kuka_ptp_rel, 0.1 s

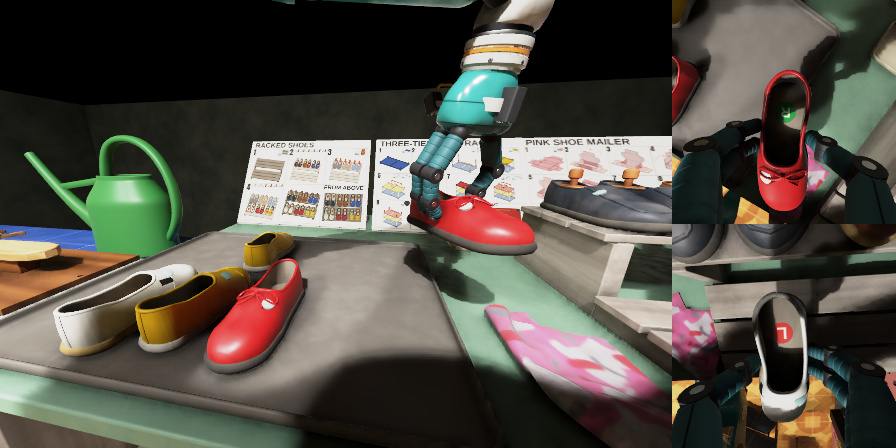R joints 125 124 -102 124 -79 83 -55, 345 -450 143, 1 1 -100, -18 -98 -1, 47, tips 0 -33 145, 12 31 147, -12 32 147. L joints 124 12 -75 68 -96 94 12, 502 -151 148, 19 7 -98, 35 -94 0, 45, tips 0 31 145, 12 -30 146, -12 -32 146. Torso joints 390. Base. Head 0 15. Camera 190 0 204, 97 0 -26, 0 -100 0

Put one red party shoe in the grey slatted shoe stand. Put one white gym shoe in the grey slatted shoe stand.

R: PTP_REL {A1 -1.27, A2 -1.48, A3 -1.22, A4 -0.99, A5 -0.76, A6 -2.47, A7 -0.05}
R: GRIP(32.7)
L: PTP_REL {A1 0.01, A2 0.01, A3 0.01, A4 0.07, A5 0.00, A6 0.02, A7 0.06}
L: GRIP(30.3)
